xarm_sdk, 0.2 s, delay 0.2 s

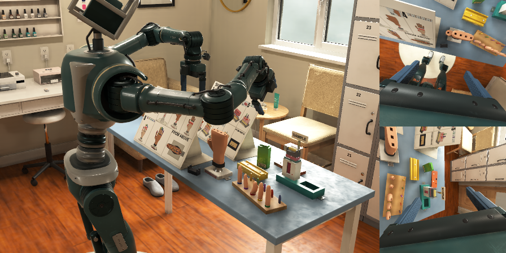R 598 -195 371, 57 40 -72, 63 35 70, 110. L 396 31 356, 0 0 -100, 21 -98 0, 110. Base. Camera -262 -1443 806, 38 86 -35, 92 -40 1
right.set_servo_cartesian([598.0, -195.0, 371.2, 135.9, -2.9, 121.5])
right.set_gripper_position(850)
left.set_servo_cartesian([396.2, 30.6, 356.5, -180.0, 0.1, 12.3])
left.set_gripper_position(847)
base.move(0.0, 0.0, 0.0)

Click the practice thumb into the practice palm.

right.set_servo_cartesian([560.5, -226.0, 353.9, 161.0, -6.5, 106.4])
left.set_servo_cartesian([396.1, 30.7, 356.2, -180.0, 0.1, 12.3])
base.move(0.1, 0.0, 0.0)
